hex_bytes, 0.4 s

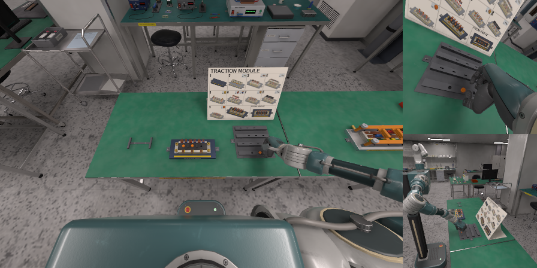R 315 638 268, -14 99 0, 24 3 97, 8, tips 18 30 106, 18 64 108, 7 43 74, -10 40 66, -21 39 59. Base. Head 0 60. Camera 689, 0 87 50, 100 0 0

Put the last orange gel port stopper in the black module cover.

7D480B8E1800800800EA0800800800800800800800800800800800800800800800800800800800800
